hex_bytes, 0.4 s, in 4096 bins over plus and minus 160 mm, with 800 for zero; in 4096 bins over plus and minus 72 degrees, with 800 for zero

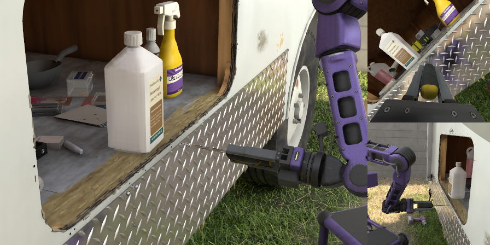R 102 483 1035, -91 0 42, 27 77 58, 28. Camera 461, 0 37 93, 100 0 0

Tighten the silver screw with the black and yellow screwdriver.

80D804839800800800FFF
